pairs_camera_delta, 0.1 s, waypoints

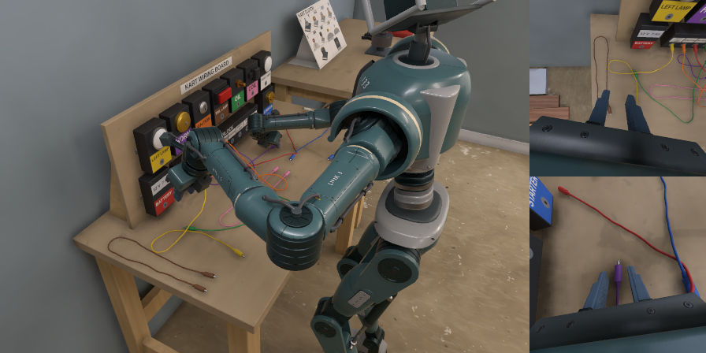R 34 -131 1634, 31 26 92, 88 29 -38, 33. L -194 38 980, -36 51 78, 68 -44 59, 28. Base. Camera 882, -1 -81 -59

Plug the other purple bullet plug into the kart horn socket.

R: position x=+2 y=+2 z=+9 rotation rx=+0.1 ry=+0.3 rz=+0.0 | L: position x=+0 y=+0 z=+0 | base forward=+0 left=+0 turn_left=+0.0
